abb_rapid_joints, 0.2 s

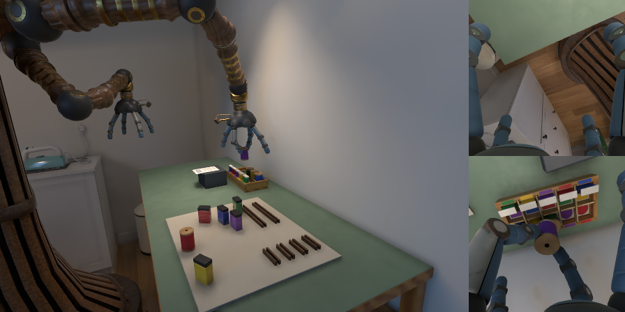R joints 51 95 -121 88 95 -52 27, 743 -391 176, 10 4 -99, 98 15 11, 34, tips 0 -27 179, 124 0 173, 0 27 179, -123 0 173. L joints -85 57 95 137 -63 -110 41, 448 139 253, 0 0 -100, 0 -100 0, 195, tips 0 110 179, 110 0 179, 0 -110 179, -110 0 179. Torso joints 458. Base. Camera -55 -1157 409, 67 70 -24, 71 -70 -5
T_ROB_R: MoveAbsJ [50.8,94.7,-121.4,88.0,94.7,-52.4,26.6], vmax, fine, tool0;
T_ROB_R: g_MoveTo 34.2;
T_ROB_R: Set_thumb [0.0,-27.2,178.5];
T_ROB_R: Set_index [124.3,0.2,172.8];
T_ROB_R: Set_middle [-0.1,26.6,178.7];
T_ROB_R: Set_ring [-123.4,0.0,173.5];
T_ROB_L: MoveAbsJ [-84.9,57.4,94.8,136.9,-63.4,-110.1,41.5], vmax, fine, tool0;
T_ROB_L: g_MoveTo 195.4;
T_ROB_L: Set_thumb [0.0,109.7,178.9];
T_ROB_L: Set_index [109.8,0.0,178.8];
T_ROB_L: Set_middle [0.0,-109.8,178.8];
T_ROB_L: Set_ring [-109.8,0.0,178.8];
Set_torso [457.6];
Set_base [0.0,0.0,0.0];

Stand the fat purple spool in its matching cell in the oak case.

T_ROB_R: MoveAbsJ [46.0,92.0,-120.0,82.1,94.4,-53.2,27.5], vmax, fine, tool0;
T_ROB_R: g_MoveTo 19.3;
T_ROB_R: Set_thumb [0.0,-23.6,176.8];
T_ROB_R: Set_index [125.2,0.2,172.6];
T_ROB_R: Set_middle [-0.1,20.8,176.2];
T_ROB_R: Set_ring [-123.3,0.0,173.6];
T_ROB_L: MoveAbsJ [-85.0,57.4,94.8,136.9,-63.3,-110.1,41.6], vmax, fine, tool0;
Set_base [0.1,0.0,0.0];
